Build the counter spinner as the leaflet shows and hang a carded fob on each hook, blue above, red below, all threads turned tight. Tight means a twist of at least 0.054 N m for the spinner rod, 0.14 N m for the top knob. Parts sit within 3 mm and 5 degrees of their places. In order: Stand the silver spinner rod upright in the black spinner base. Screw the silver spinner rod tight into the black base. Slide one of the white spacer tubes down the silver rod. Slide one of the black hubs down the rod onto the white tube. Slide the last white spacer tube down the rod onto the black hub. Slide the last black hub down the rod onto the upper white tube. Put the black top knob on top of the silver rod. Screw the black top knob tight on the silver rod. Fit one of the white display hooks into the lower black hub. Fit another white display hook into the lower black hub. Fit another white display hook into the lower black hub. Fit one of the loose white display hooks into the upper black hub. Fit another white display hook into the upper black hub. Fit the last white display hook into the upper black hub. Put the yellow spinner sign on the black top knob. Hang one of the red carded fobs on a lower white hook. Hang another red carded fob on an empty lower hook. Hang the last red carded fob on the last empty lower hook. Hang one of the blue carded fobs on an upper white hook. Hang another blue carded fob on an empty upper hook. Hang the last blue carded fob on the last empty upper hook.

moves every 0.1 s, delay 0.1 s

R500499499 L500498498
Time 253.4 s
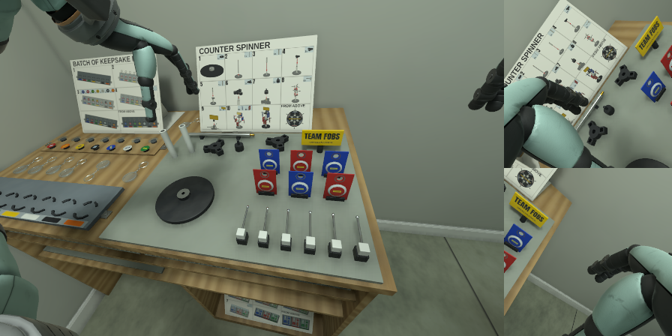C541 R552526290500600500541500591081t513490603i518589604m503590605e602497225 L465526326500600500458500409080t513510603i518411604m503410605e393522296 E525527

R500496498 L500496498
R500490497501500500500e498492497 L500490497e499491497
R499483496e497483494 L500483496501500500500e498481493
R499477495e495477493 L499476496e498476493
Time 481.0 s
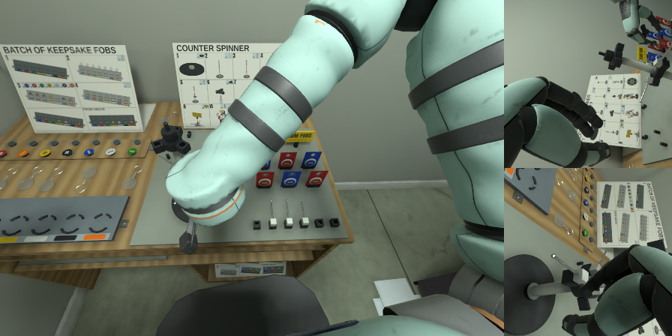C552 R474589305516595527423495563014t513521604i513558605m506536562e536504309 L396558289510580559421543455014t512474605i520447606m506447605e376586208 E490548

R524506490496532503500
R524507492496532503500
R524508493497532503500
R525508494497532503500
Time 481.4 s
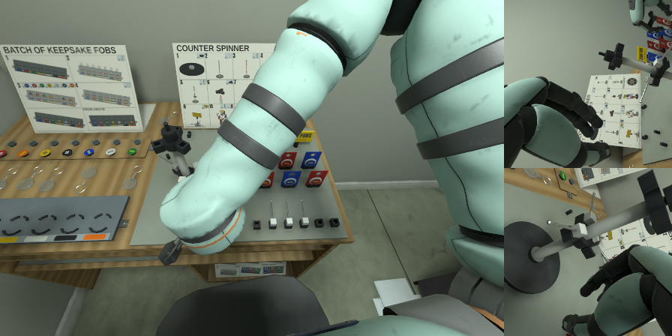C552 R484593301521597511461498592014t513521604i513558605m506536562e532506309 L396558289510580559421543455014t512474605i520447606m506447605e376586208 E490548

R525509495498532503500
R525510497499532504500
R526510498499532504500e506518511
R526511499499532503500e508521512
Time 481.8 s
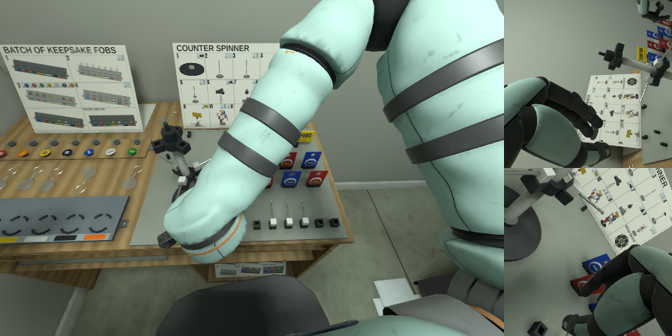C552 R494597299517599499509499600014t513521604i513558605m506536562e534512313 L396558289510580559421543455014t512474605i520447606m506447605e376586208 E490548

R526512500501532503500e509521512
R526512501501531503500
R526512502502531503500
R526513503503532503500
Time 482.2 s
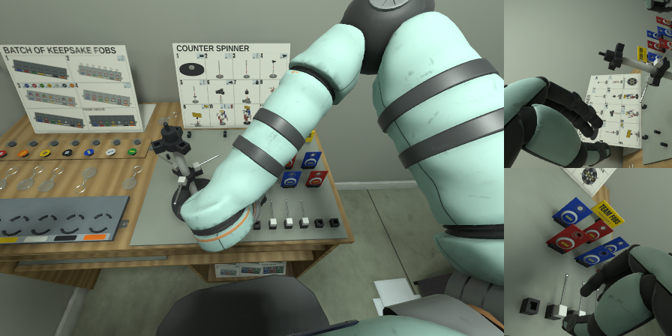C552 R505603299510599493554501584014t513521604i513558605m506536562e540522318 L396558289510580559421543455014t512474605i520447606m506447605e376586207 E490548

R526514504503532502500
R527514505503531502500
R527514505503531502500e530526508
R526515505504531501500e531526507
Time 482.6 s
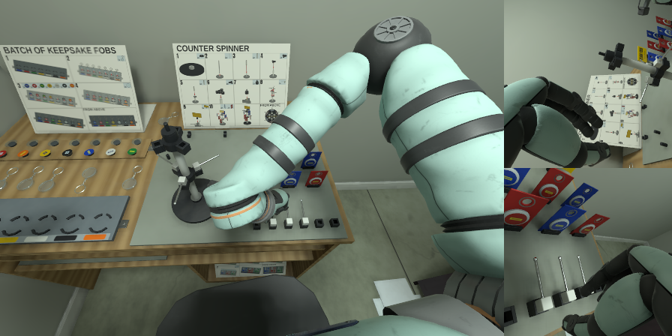C552 R516609301503600495587500549014t513521604i513558605m506536562e551532322 L396558289510580559421543455014t512474605i520447606m506447605e376586207 E490548

R526516506504530501500e529525503
R523517506504527500500e529524502
R515519503503517500500e515522500
R507522500501507500500
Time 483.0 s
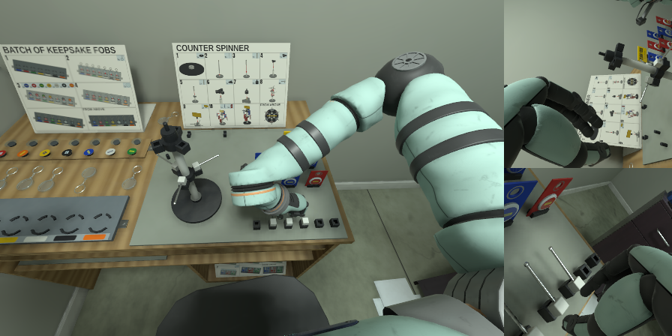C552 R526617304500600500600500508014t513521604i513558605m506536562e562542323 L396558289510580559421543455014t512474605i520447606m506447605e375586207 E490548

R502519499
R500515499
R501508499
hold
